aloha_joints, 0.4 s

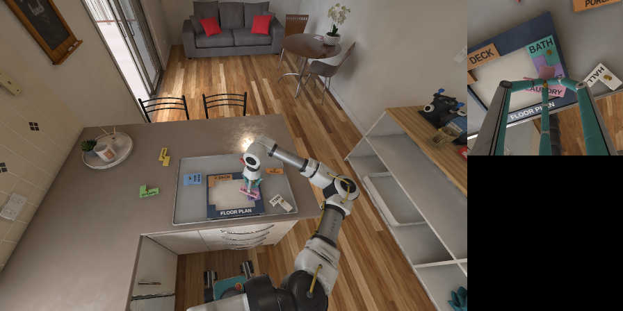R joints 91 51 -82 101 -90 98 17, 503 -200 82, -1 -1 -100, -84 -54 1, 7, tips 0 -9 199, 8 5 199, -10 6 199. Torso joints 342. Base. Camera 88 -24 959, 59 -12 -80, -20 -98 0
[1.595, 0.896, -1.426, 1.763, -1.565, 1.714, 0.291, 0.04, 0.000, -0.009, 0.199, 0.008, 0.005, 0.199, -0.010, 0.006, 0.199, 0.342, 0.000, 0.000, 0.000]

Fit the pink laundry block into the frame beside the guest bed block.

[1.591, 0.868, -1.428, 1.907, -1.548, 1.711, -0.009, 0.04, 0.000, 0.006, 0.194, -0.012, -0.006, 0.190, 0.010, -0.005, 0.191, 0.342, 0.000, 0.000, 0.000]
